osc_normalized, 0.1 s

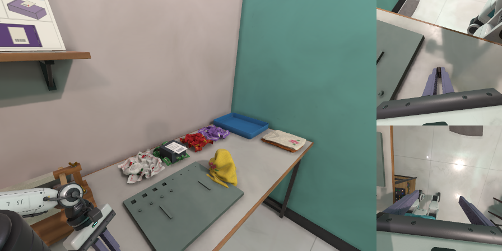R 416 -145 416, 0 0 -100, 0 -100 0, 128. L 180 447 18, 24 -40 -88, -86 -51 0, 13. Base. Head 49 24. Camera 131 69 614, 60 69 -41, 75 -66 0

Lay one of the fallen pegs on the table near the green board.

[0.000, 0.000, 0.000, 0.000, 0.000, 0.000, -1.00, 0.000, 0.000, 0.000, 0.000, 0.000, 0.000, 0.57, 0.000, 0.000, 0.000, 0.000, 0.000]
